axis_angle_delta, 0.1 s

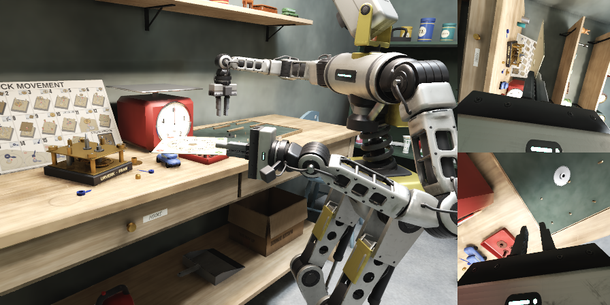R 387 -488 141, 0 0 -100, -91 -41 0, 24. L 486 171 168, 86 -50 0, 0 0 100, 1. Base. Camera 598 914 370, -17 -95 -27, -99 16 3

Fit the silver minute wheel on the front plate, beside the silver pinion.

right position: -2.7 -4.4 -1.8; rotation: -0.14 -0.41 0.90 0.3
left position: 0.0 0.0 0.1; rotation: -0.43 -0.90 0.05 0.5; gripper: 0.0
